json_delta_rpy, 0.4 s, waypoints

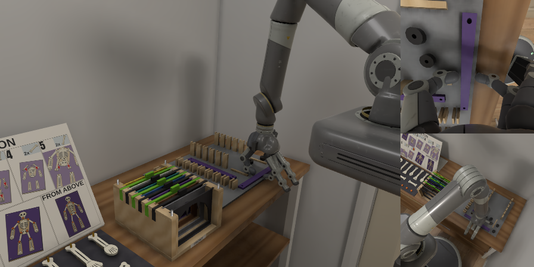R 480 -125 12, 0 0 -100, -99 -15 0, 32, tips 0 -29 158, 30 125 157, 0 26 160, -30 123 159. Base. Camera -159 740 559, 70 -62 -35, -65 -76 4

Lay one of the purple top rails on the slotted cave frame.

{"arm": {"rotation": {"roll": -0.1, "pitch": 0.0, "yaw": -0.1}, "grip": 0.13, "thumb": {"thumb_x": 0.0, "thumb_y": 6.7, "thumb_z": 0.0}, "index": {"index_x": 0.0, "index_y": 0.8, "index_z": -0.4}, "middle": {"middle_x": 0.0, "middle_y": -8.0, "middle_z": 0.0}, "ring": {"ring_x": 0.0, "ring_y": 2.3, "ring_z": -2.2}}, "base": {"forward": -0.1, "left": 0.0, "turn_left": 0.0}}
